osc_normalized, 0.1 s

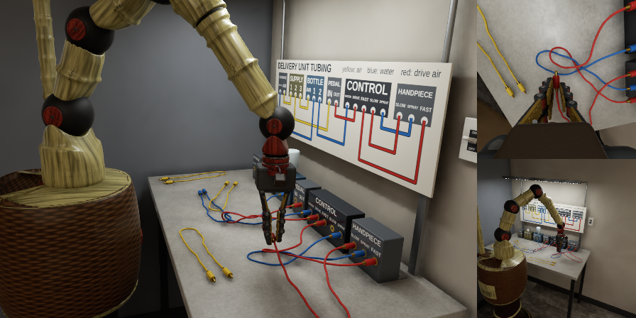R 500 -303 96, 1 -1 -100, 97 -26 1, 13. Base. Camera 128 -1084 516, 32 91 -26, 94 -33 2

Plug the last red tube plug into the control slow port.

[0.089, 0.045, 0.016, 0.002, 0.000, -0.212, 1.00, 0.000, 0.000, 0.000]
